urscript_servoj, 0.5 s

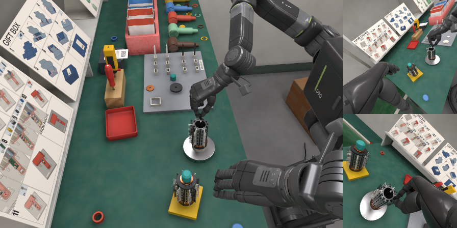R joints 122 22 -112 109 -109 63 -94, 486 -11 168, 8 2 -100, 99 15 8, 0, tips 16 37 124, 16 54 126, 6 45 62, -10 43 56, -22 42 51. L joints 95 64 -46 88 102 -100 3, 436 351 333, -9 -15 -98, -86 50 0, 96, tips 15 12 123, 21 -106 124, 4 -106 125, -13 -107 122, -28 -104 102. Torso joints 320. Base. Camera 594 593 840, -1 -67 -74, -100 6 -3
servoj([2.1260, 0.3867, -1.9473, 1.8999, -1.9066, 1.1068, -1.6354]) # right
rq_move(255) # right
set_thumb([0.016, 0.037, 0.124]) # right
set_index([0.016, 0.054, 0.126]) # right
set_middle([0.006, 0.045, 0.062]) # right
set_ring([-0.010, 0.043, 0.056]) # right
set_little([-0.022, 0.042, 0.051]) # right
servoj([1.6516, 1.1162, -0.8072, 1.5309, 1.7725, -1.7463, 0.0600]) # left
rq_move(0) # left
set_thumb([0.015, 0.012, 0.123]) # left
set_index([0.021, -0.106, 0.124]) # left
set_middle([0.004, -0.106, 0.125]) # left
set_ring([-0.013, -0.107, 0.122]) # left
set_little([-0.028, -0.104, 0.102]) # left
set_torso([0.320])
set_base([0.000, 0.000, 0.0000])

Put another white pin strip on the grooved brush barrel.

servoj([2.1278, 0.3876, -1.9465, 1.8990, -1.9028, 1.1079, -1.6400]) # right
rq_move(236) # right
set_thumb([0.015, 0.031, 0.124]) # right
set_index([0.015, 0.061, 0.125]) # right
set_middle([0.006, 0.043, 0.070]) # right
set_ring([-0.010, 0.041, 0.061]) # right
set_little([-0.021, 0.040, 0.056]) # right
servoj([1.6518, 1.1158, -0.8076, 1.5314, 1.7721, -1.7464, 0.0608]) # left
set_base([0.000, 0.000, -0.0002])
